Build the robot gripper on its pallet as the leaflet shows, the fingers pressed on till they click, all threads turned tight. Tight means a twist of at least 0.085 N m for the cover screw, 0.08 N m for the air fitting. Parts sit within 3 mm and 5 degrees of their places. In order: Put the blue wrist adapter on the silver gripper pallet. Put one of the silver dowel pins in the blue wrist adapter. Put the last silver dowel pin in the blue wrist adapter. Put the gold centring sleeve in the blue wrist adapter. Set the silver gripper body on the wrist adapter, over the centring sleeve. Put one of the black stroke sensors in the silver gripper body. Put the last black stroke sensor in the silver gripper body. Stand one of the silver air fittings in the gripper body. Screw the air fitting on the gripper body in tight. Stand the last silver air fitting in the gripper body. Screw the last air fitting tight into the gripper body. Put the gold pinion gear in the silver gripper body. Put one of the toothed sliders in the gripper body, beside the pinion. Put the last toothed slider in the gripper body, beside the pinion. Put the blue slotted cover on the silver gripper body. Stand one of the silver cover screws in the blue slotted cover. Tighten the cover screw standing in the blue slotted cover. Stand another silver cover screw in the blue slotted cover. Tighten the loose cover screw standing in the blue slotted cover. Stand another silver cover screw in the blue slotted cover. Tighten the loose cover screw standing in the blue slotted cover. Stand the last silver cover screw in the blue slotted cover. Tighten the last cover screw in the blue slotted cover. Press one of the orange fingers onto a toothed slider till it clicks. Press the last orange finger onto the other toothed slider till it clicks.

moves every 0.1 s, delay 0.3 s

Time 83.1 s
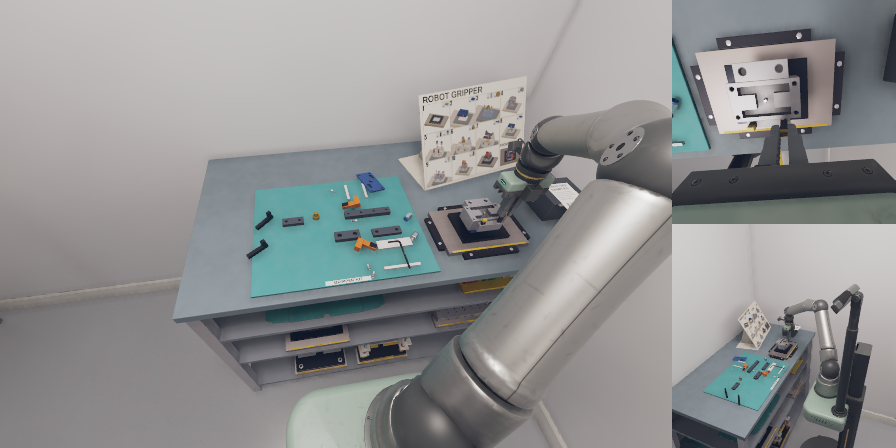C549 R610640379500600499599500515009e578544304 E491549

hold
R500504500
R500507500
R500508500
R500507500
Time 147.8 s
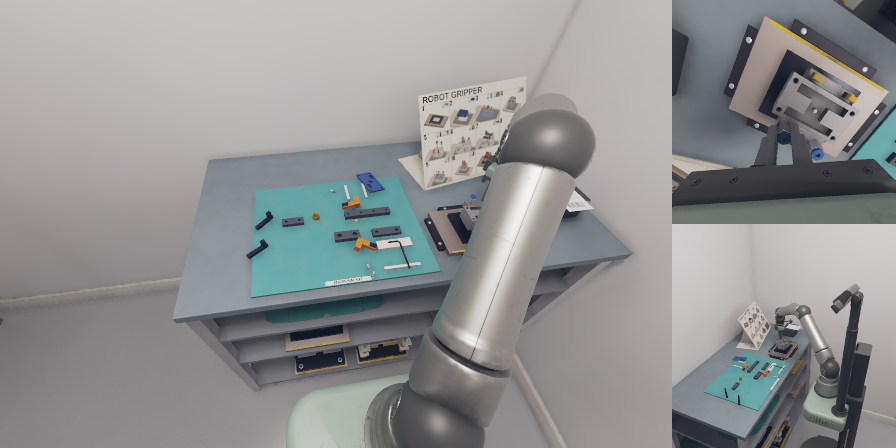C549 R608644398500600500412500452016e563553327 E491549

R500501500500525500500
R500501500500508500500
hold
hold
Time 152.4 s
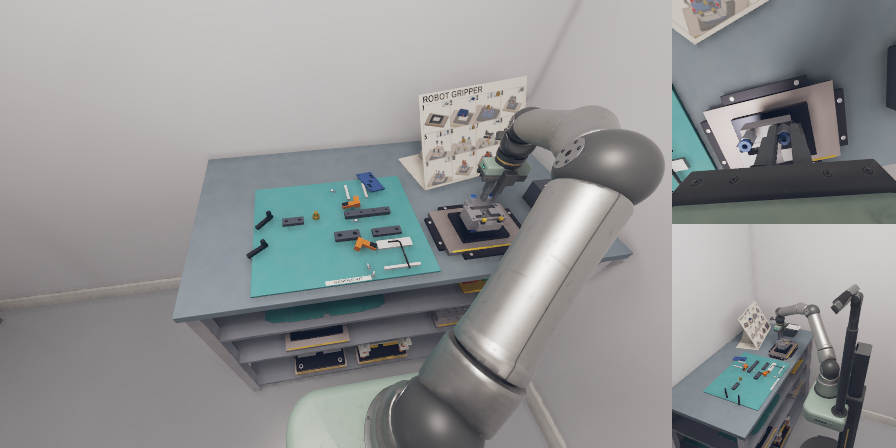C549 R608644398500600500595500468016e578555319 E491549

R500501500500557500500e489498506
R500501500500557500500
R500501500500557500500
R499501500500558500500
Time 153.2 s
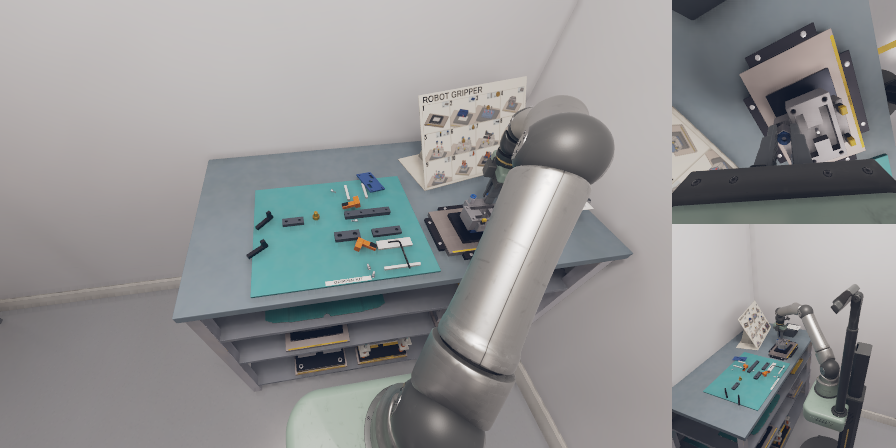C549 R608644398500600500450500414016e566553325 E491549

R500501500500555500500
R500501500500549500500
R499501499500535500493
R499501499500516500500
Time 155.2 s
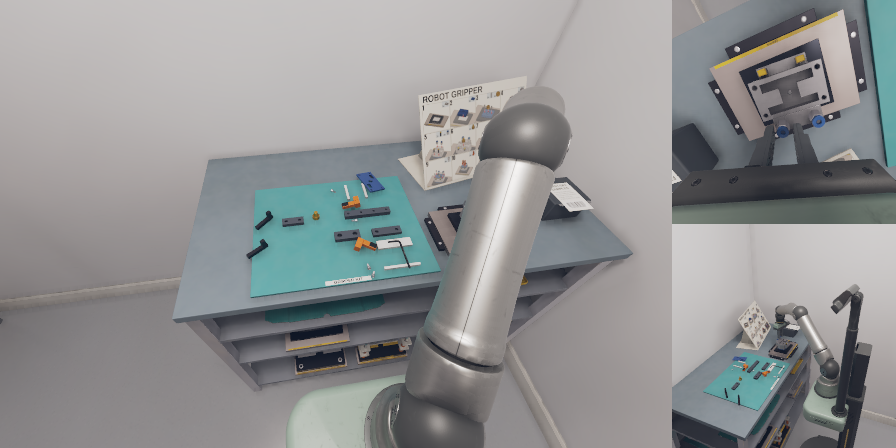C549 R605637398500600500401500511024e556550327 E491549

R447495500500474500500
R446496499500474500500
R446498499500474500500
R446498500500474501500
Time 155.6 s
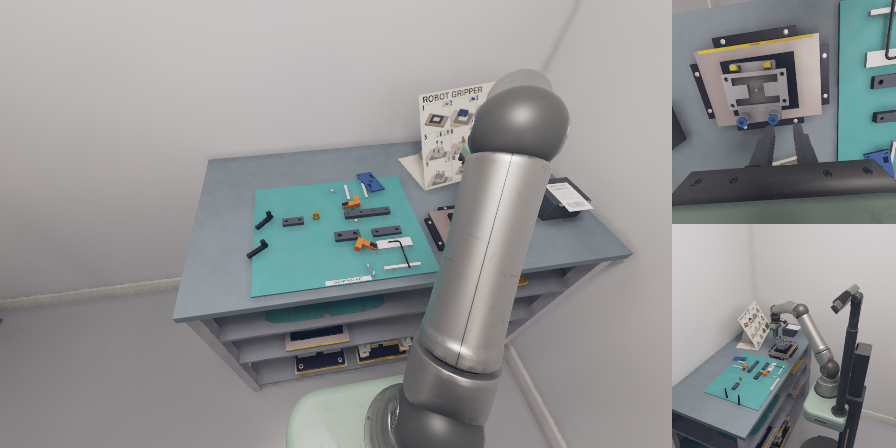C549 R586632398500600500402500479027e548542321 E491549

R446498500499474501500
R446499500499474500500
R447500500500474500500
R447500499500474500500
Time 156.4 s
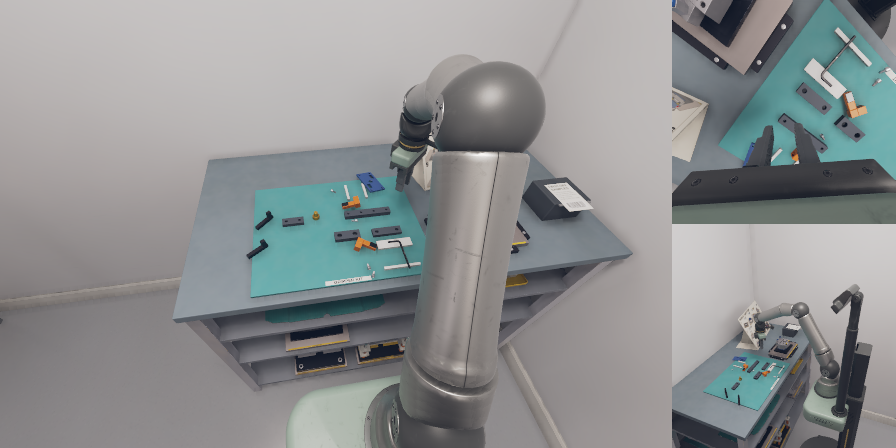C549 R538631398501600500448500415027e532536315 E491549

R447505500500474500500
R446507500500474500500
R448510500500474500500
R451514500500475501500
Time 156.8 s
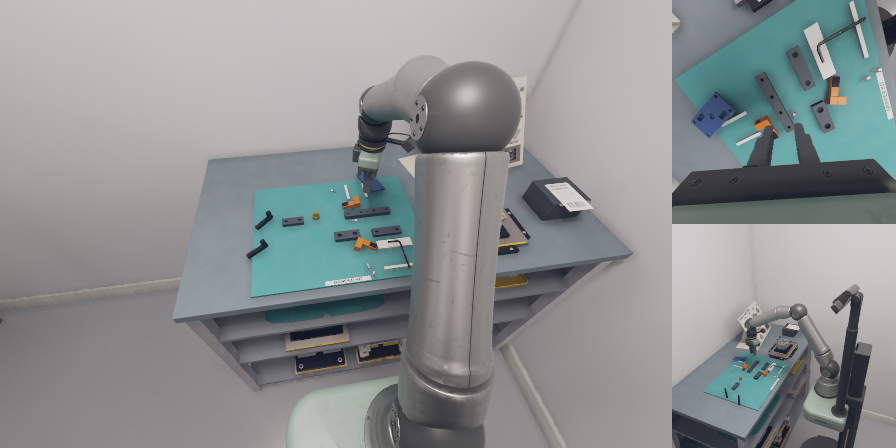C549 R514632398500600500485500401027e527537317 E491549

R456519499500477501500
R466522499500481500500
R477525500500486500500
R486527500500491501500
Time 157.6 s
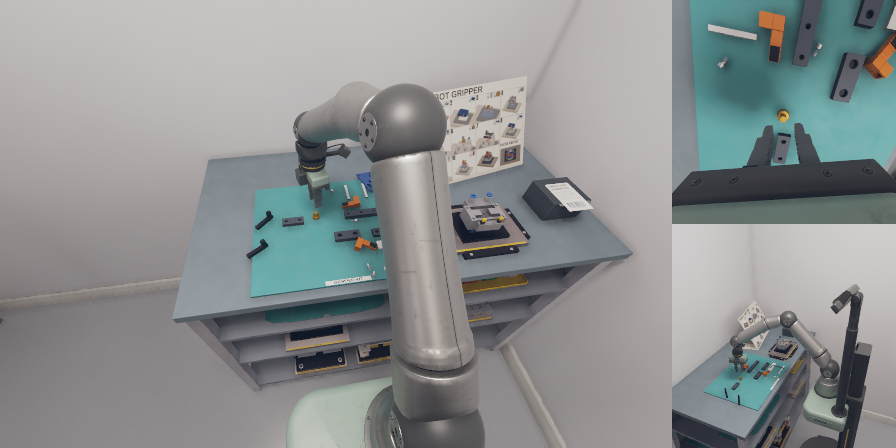C549 R483650398500600500543500410027e517547327 E491549

hold
hold
R500506500500502500500
R501513501e501505506
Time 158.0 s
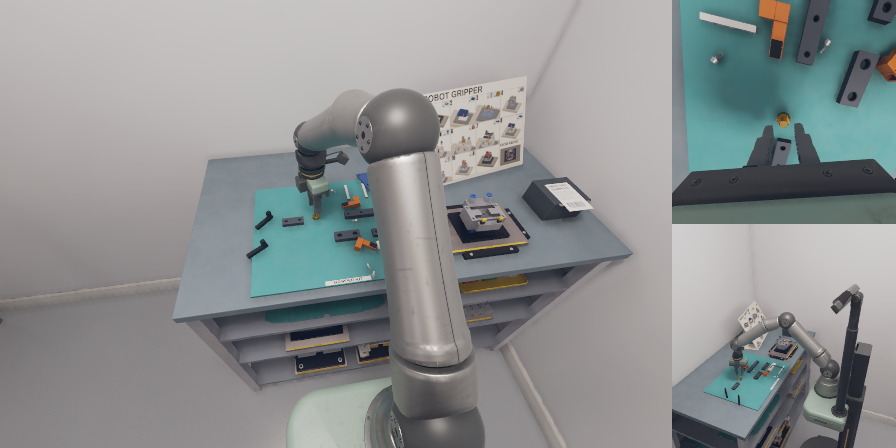C549 R483652398500600500544500410027e517548327 E491549

R501515501500501500500e501506506
R501513500e500505505
R500510499e499504503
R500507500e499503503
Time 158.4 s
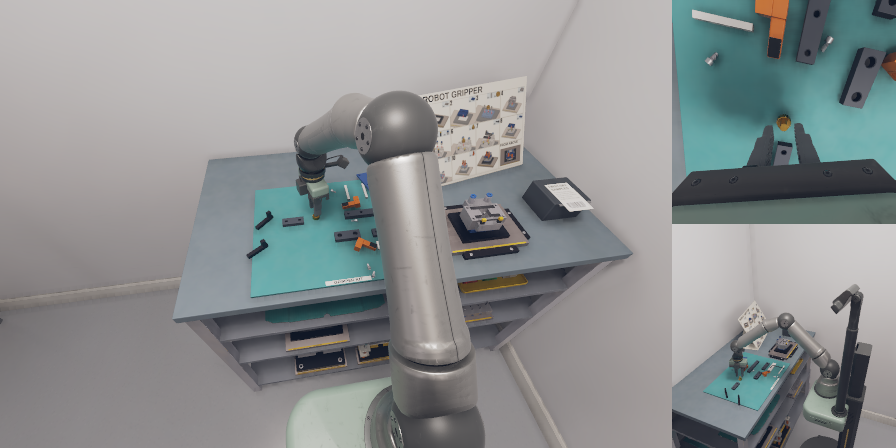C549 R483657398500600499542500409027e517550329 E491549

R500504500e500502502
hold
hold
R500500500500500500473
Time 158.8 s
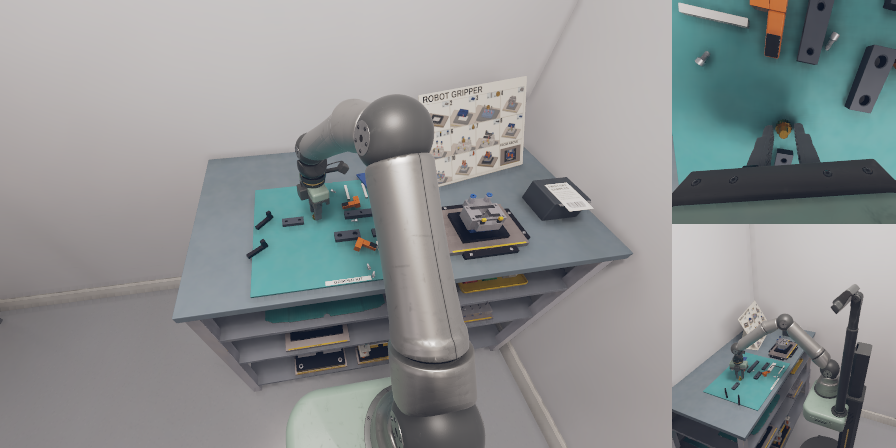C549 R483660398500600500542500409027e517551330 E491549

hold
hold
hold
R500499500
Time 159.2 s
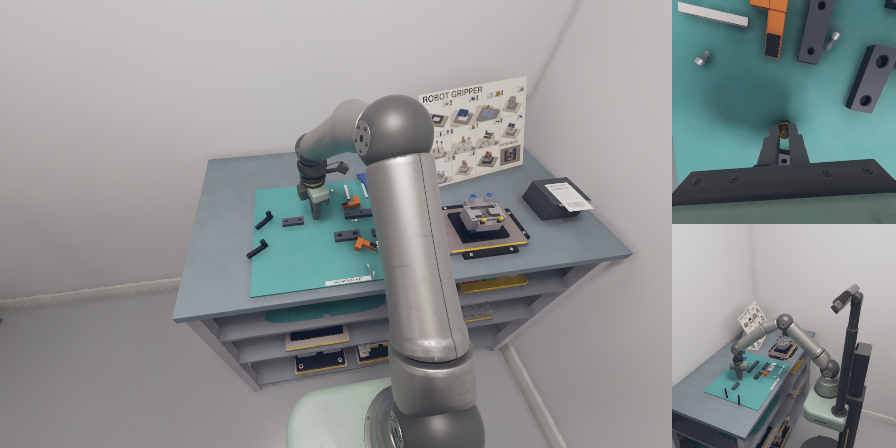C549 R483660398500600500542500409011e517551330 E491549

R500495500
R500489500
R500485500
R500485500
R500490500
hold
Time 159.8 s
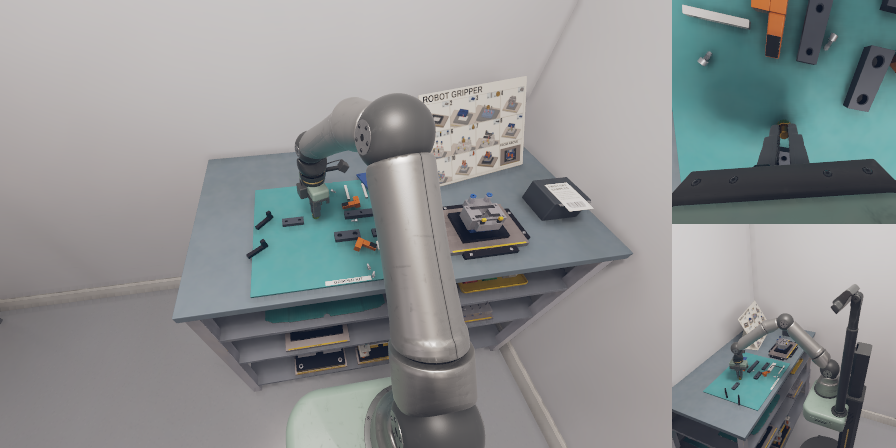C549 R483656398500600500542500409011e517549329 E491549

hold
hold
R501487500
R503473500
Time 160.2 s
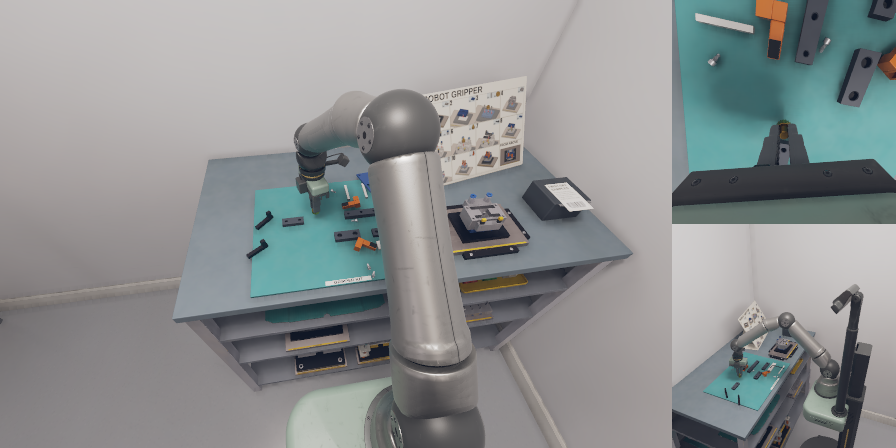C549 R483653398500600500542500409011e517548328 E491549

R509463499500499500500
R516461499500498500500
R526462498500498500500
R535466496500497500500
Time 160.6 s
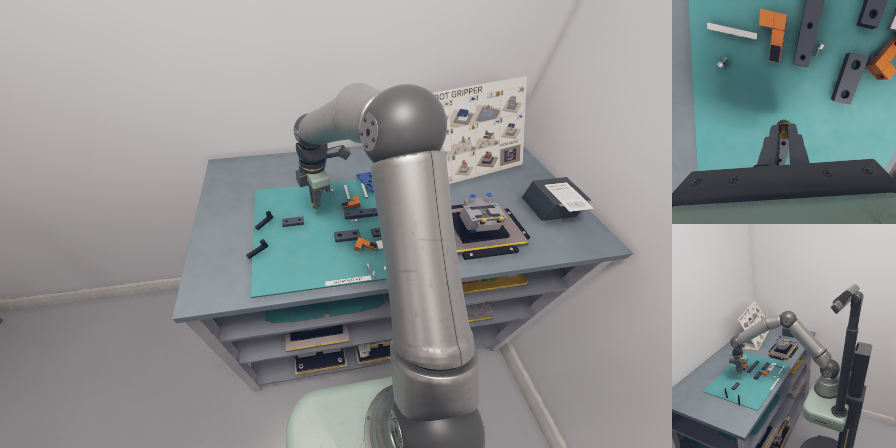C549 R486641397500600500543500410011e519544324 E491549

R543473496
R547479496499498500500
R549485496499497499500
R550489496e521492488
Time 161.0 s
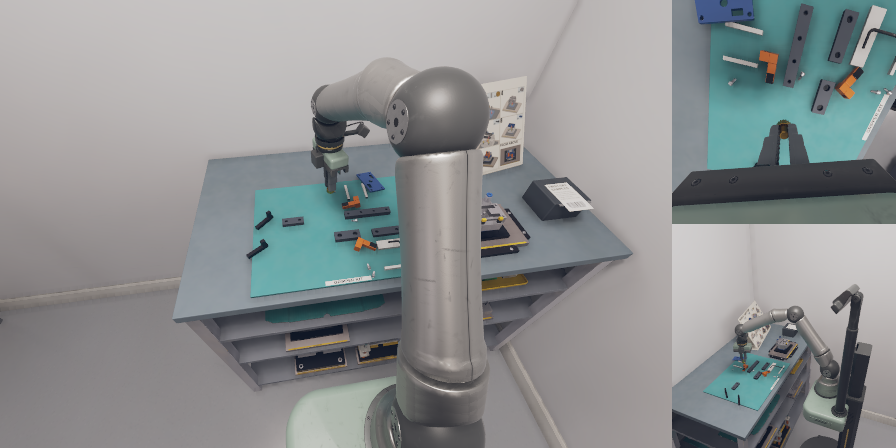C549 R502627396500600500546500411011e526537316 E491549

R551492495500498500500
R552494495500497500500
R552496496499498500500
R551498496499498500500
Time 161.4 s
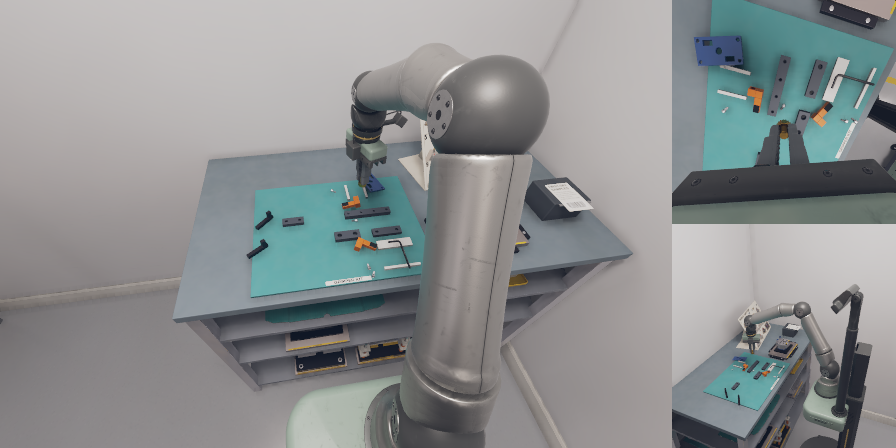C549 R521623394500600500549500413011e535533310 E491549

R552499496500498500500
R552500495500498500500
R552501495500498500500
R551502496500497500500
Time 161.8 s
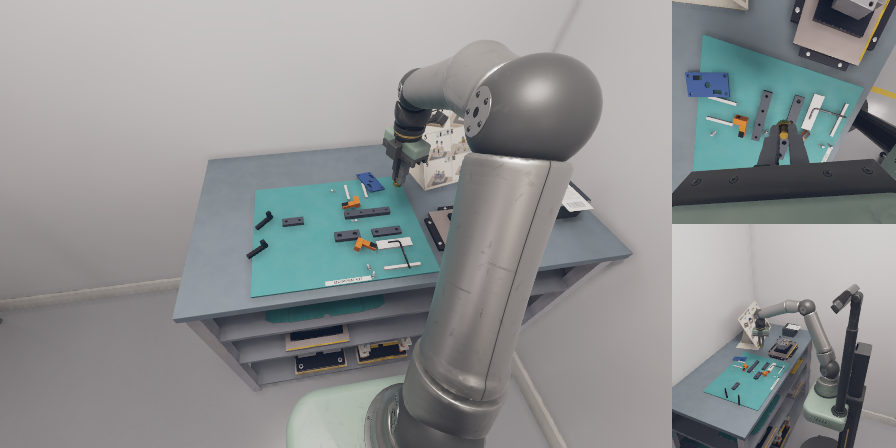C549 R547622392500600499552500415011e542532308 E491549

R551503496
R552504496500498499500
R551506495500497500500e523508503
R550508496500498500500
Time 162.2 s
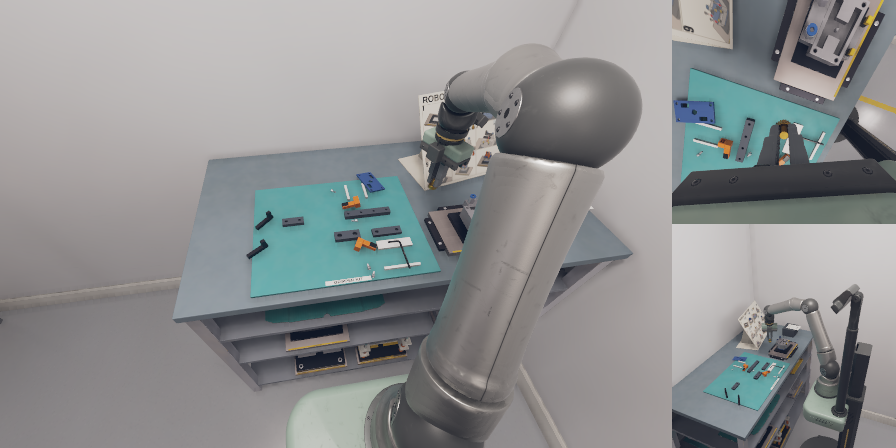C549 R567623390499600499555500416011e550534307 E491549

R548511496500498500500
R543513497
R536516497500498499500
R528519497
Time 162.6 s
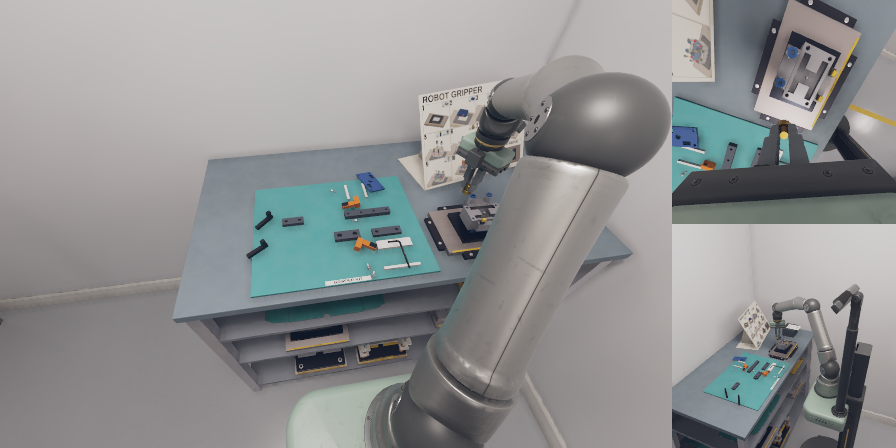C549 R592627388499600499558500419011e559537309 E491549

R517521498
R508521499
R503517500
R501512500
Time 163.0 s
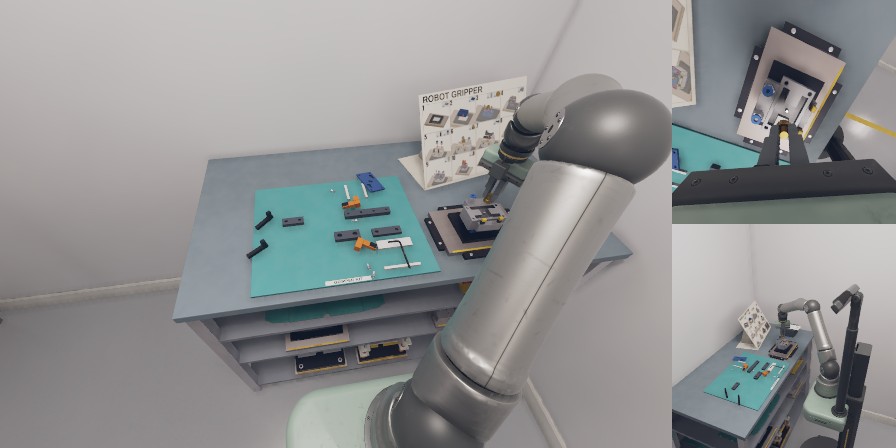C549 R602634387500600499559499420011e566542312 E491549

R500506500
hold
R500500500500500501500
hold
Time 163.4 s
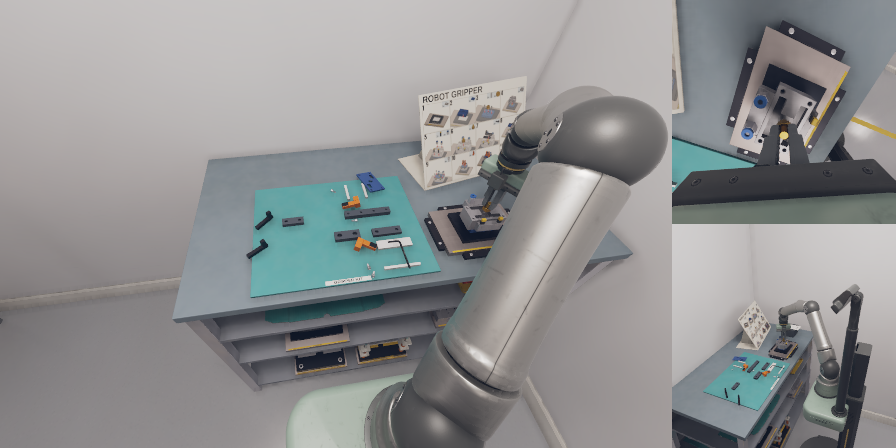C549 R603640387500600499559499420011e567544314 E491549

hold
R499502500
R500504500
R500504500
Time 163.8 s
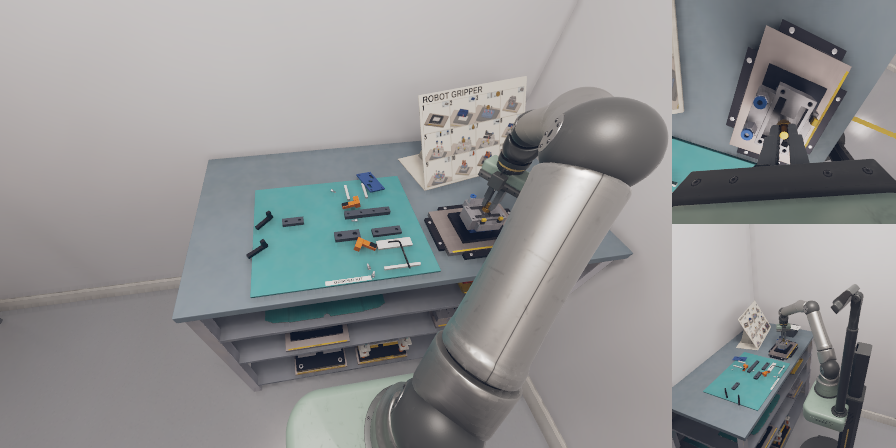C549 R603640387499600499559500420011e567544314 E491549

R500504500
R500505500
R500505500
R500505500
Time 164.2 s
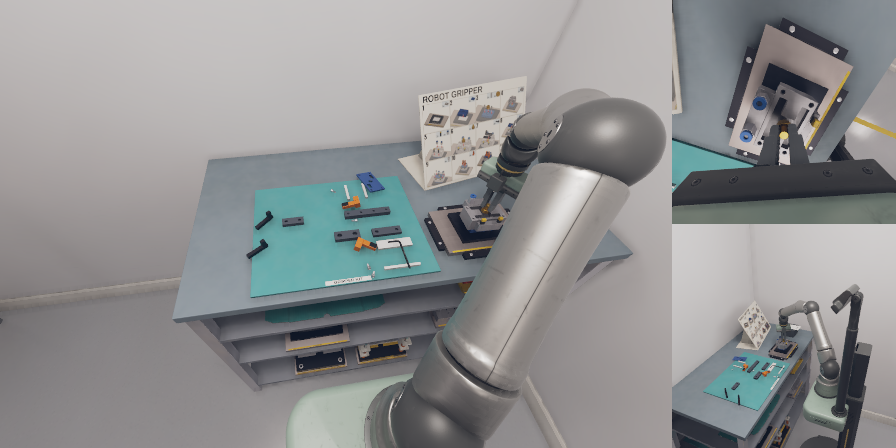C549 R603642387499600499559500420011e568544314 E491549

R500505500
R500505500
R500503500
hold
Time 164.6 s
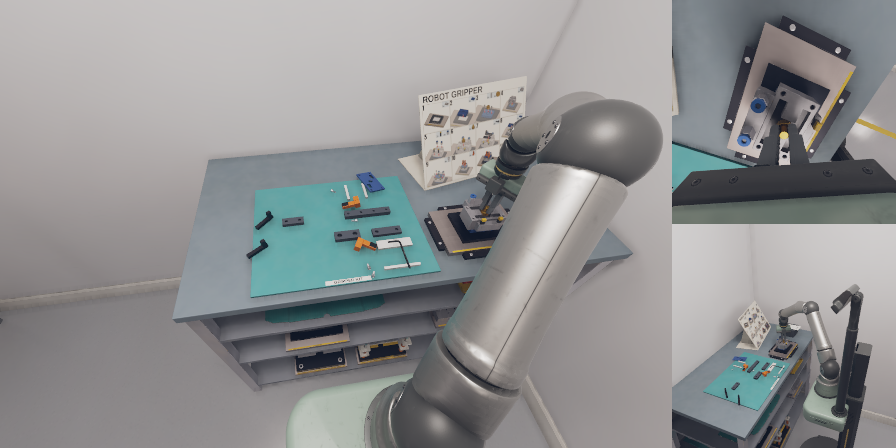C549 R603644387499600499559500420011e568545315 E491549

R500502500
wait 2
R500502500500500500510
R500502500500500500507
hold
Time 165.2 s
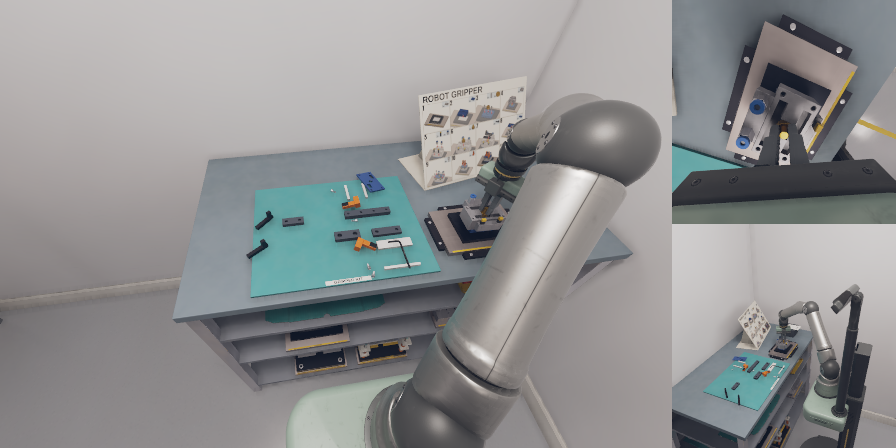C549 R603645387499600499559500420011e568545315 E491549

hold
R500495500
R500485500
R491479499500498500500
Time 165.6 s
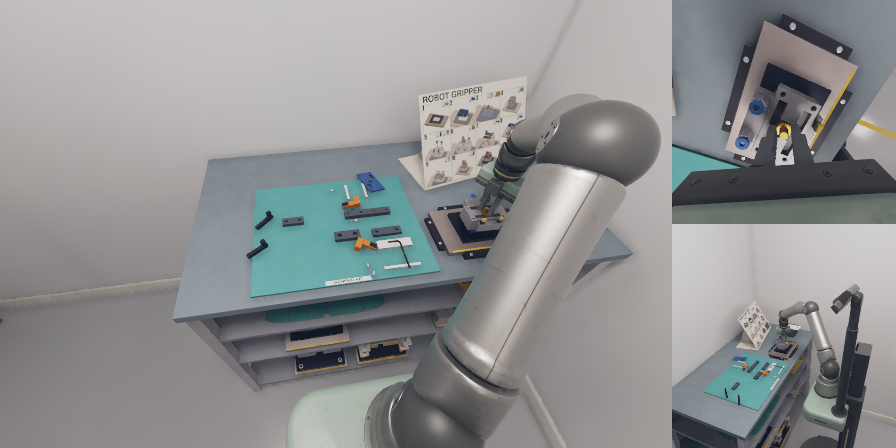C549 R603645387499600499559500420018e568545315 E491549

R476481497500495500500
R462486496500491500500
R453491495500487500500e483484487
R448494494500484500508
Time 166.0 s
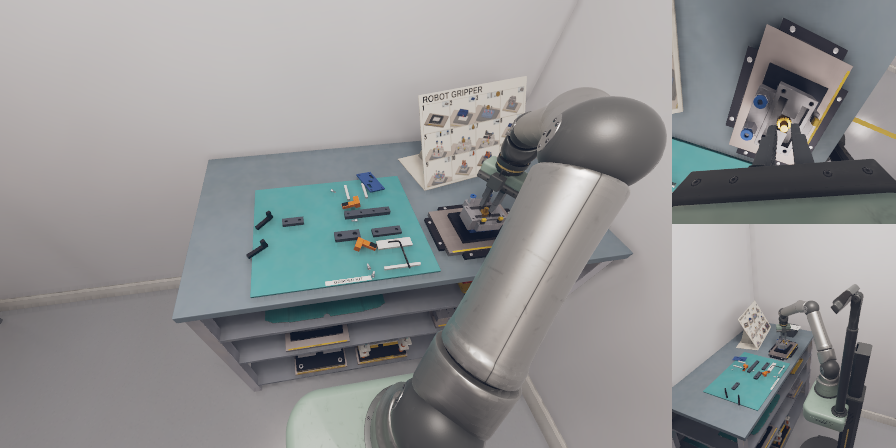C549 R598638386499600499562500422018e564541312 E491549

R446495493500483501500
R445497494500482501500
R445498494500482500500
R445498494500483500500
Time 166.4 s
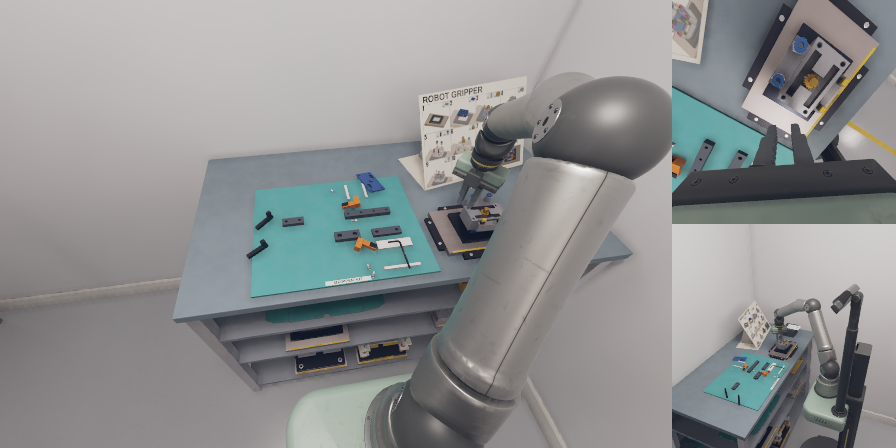C549 R576635384499600499578500438026e556535306 E491549

R445498494500483500500
R446499494500483501500
R446499494500483501500
R446499493500483500500
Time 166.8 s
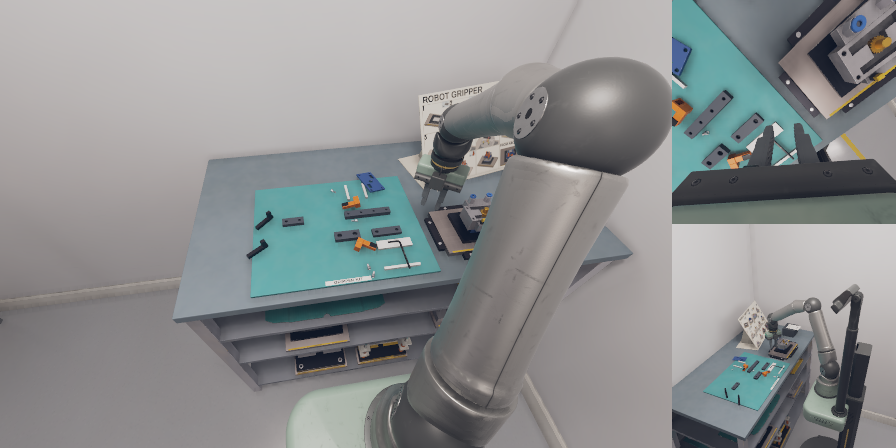C549 R551634381500600500592500461026e547531303 E491549

R445500493500483500500e489499500
R445500494500482500500
R446501494500482501500
R445501493500483501500
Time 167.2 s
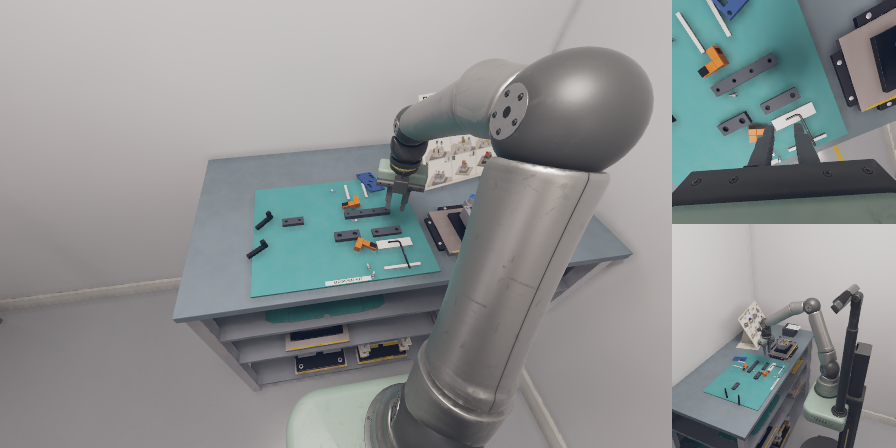C549 R527633379500600500599500487026e541529302 E491549

R446501494500483500500
R446502494500483500500
R446503494500483500500
R445503494500483500500
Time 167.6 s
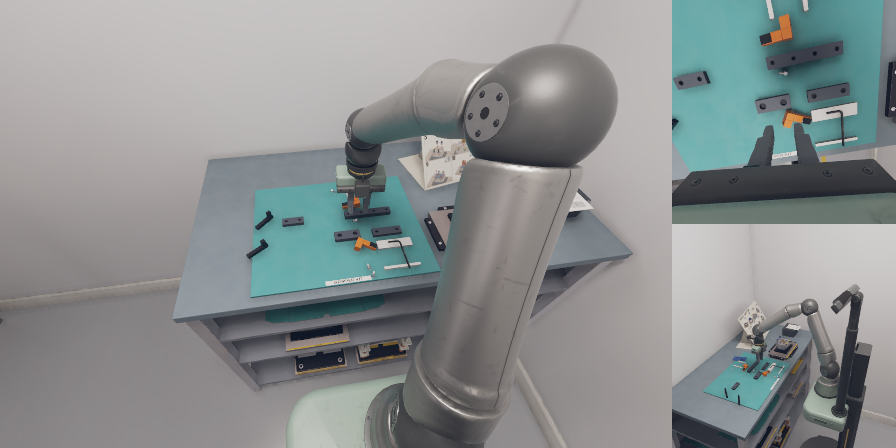C549 R503634376500600500599500514026e535530304 E491549

R445504494500482500500
R446506494500483501500e484512518
R447507494500483501500e483514520
R449510494500483500500
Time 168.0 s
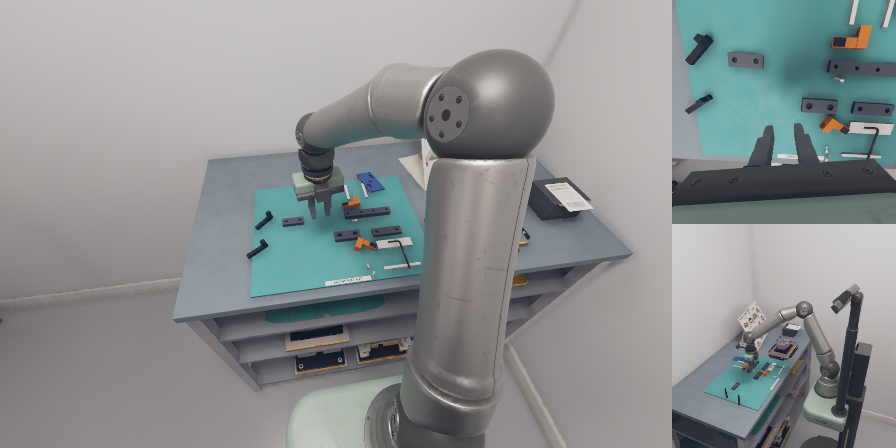C549 R479635373500600499592500540026e527533310 E491549

R452513494501485500500
R461517496501488501500
R470521497500491501500
R481523498500495500500
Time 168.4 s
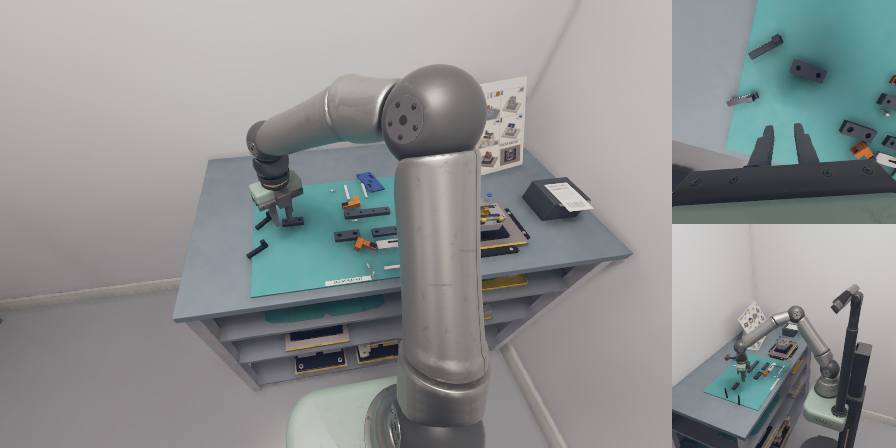C549 R459639371500600499581500559026e518540319 E491549

R491523499500497500500
R498516500
R500507500
hold
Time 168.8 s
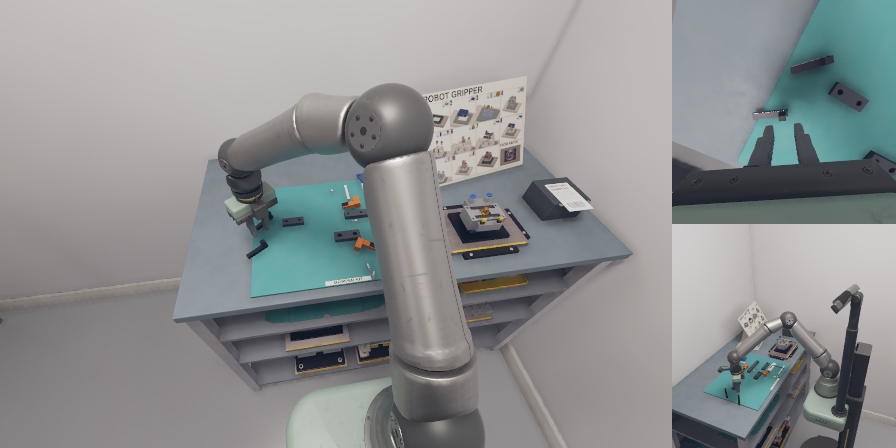C549 R447649370500600500573500568026e512546325 E491549

R500500500
hold
R501504500
R501510500
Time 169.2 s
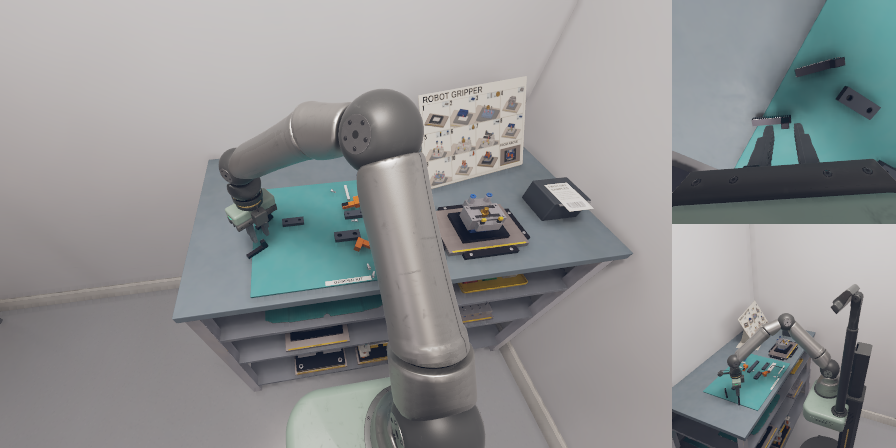C549 R447651369500600500573500569026e511547325 E491549

R501514500
R501514500
R501512500
R500509500
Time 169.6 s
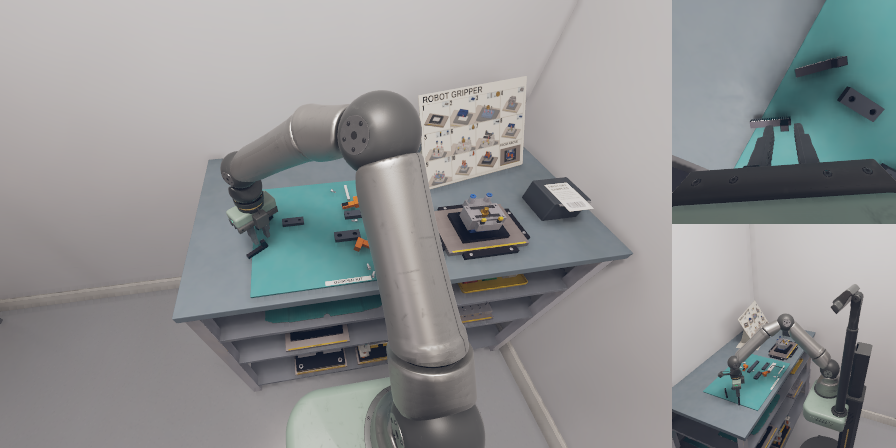C549 R447655369500600500573500569026e511548326 E491549

R500506500
hold
hold
R500500500500501500474
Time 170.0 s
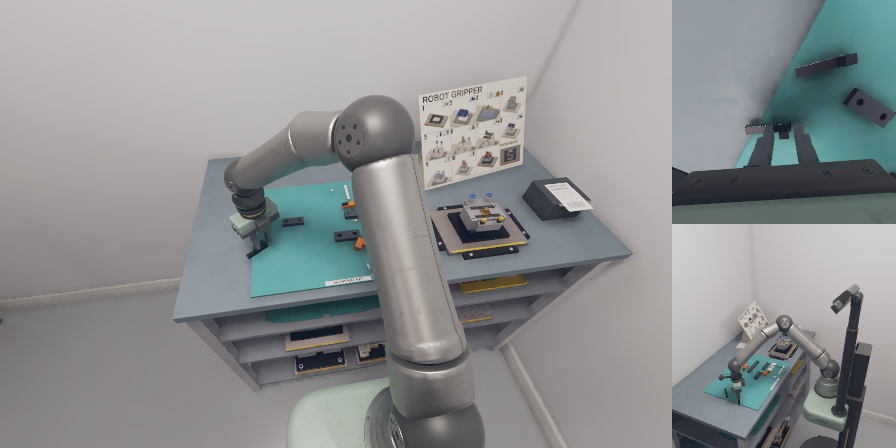C549 R448659369500600500573500569026e510550328 E491549

hold
hold
hold
R500499500
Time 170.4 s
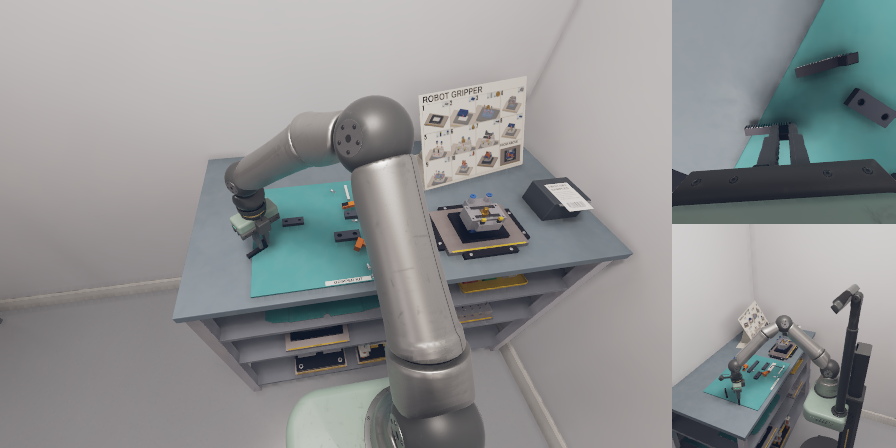C549 R448659369500600500573500568011e510550328 E491549

R500494500
R500489500
R500485500
R500485500
R500490500
hold
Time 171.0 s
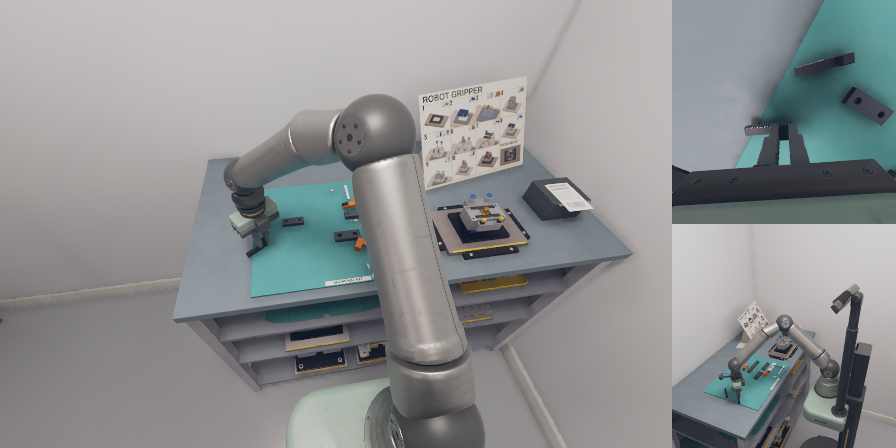C549 R448655369500600500573500568011e511548326 E491549

hold
hold
R503486500e506495496
R508473500500501500500e512488491
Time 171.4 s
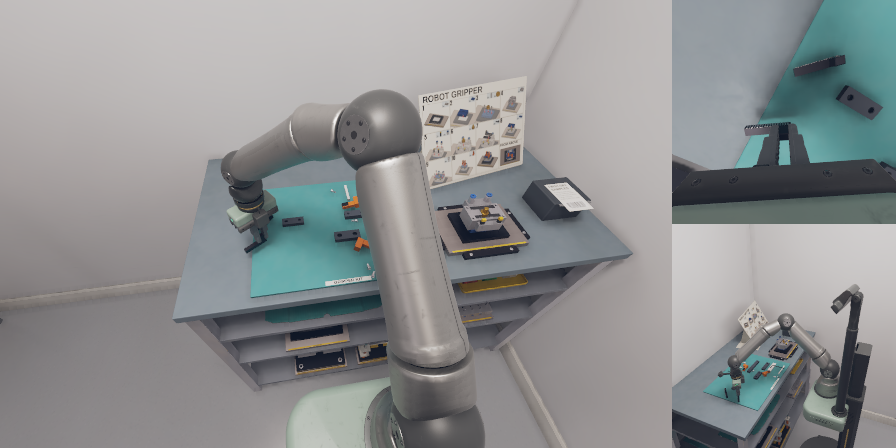C549 R448653370500600500573500568011e511547325 E491549

R519467501500503500500e517483485
R530469503500505500500e521481482
R541473504500506500500
R548479504500506500500
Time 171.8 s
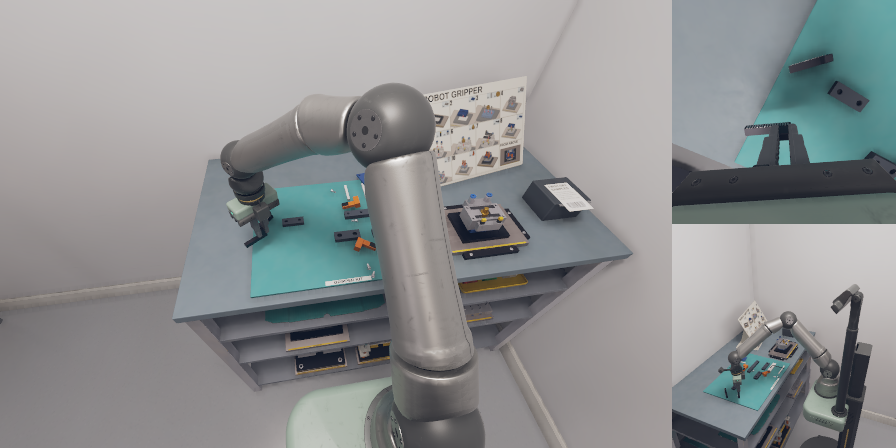C549 R454642370500600500575500566011e516542321 E491549

R551485505499506500500
R552488505499506499500
R553491505500506499500
R553493504500506500500
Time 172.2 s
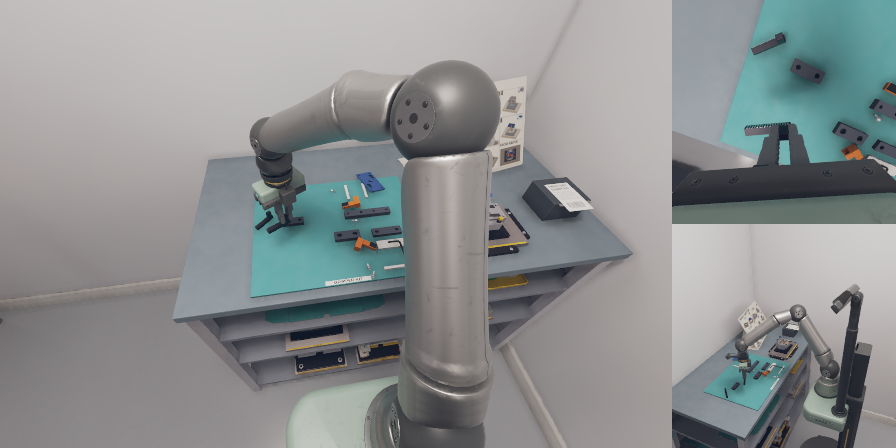C549 R475633372499600500581501558011e527534312 E491549

R553495505500506500500
R554496506500506499500
R554497505500506500500e518496489
R553498505500506500500
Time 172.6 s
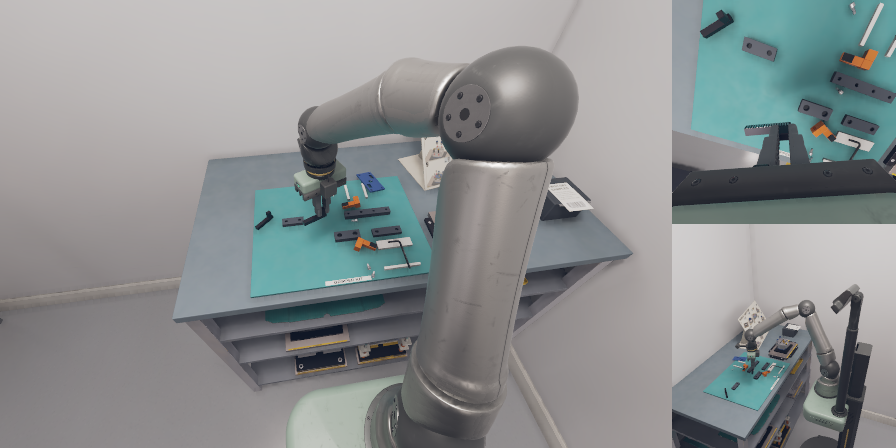C549 R495631374500600500586500552011e535530304 E491549

R554499505500506500500
R553499504500506500500
R554499504500506499500
R554499505500506499500
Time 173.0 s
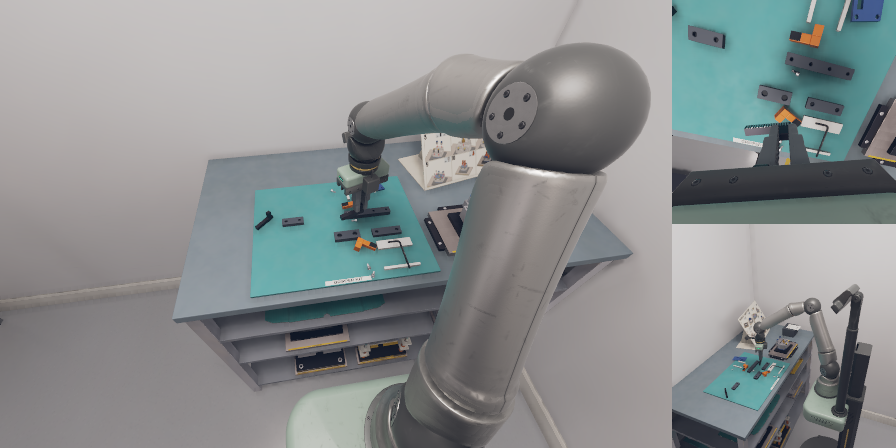C549 R519630376499600500590501544011e542528299 E491549

R553500505499506500500
R553501505500506500500
R554501506500506500500
R554501505500506500500e521507504
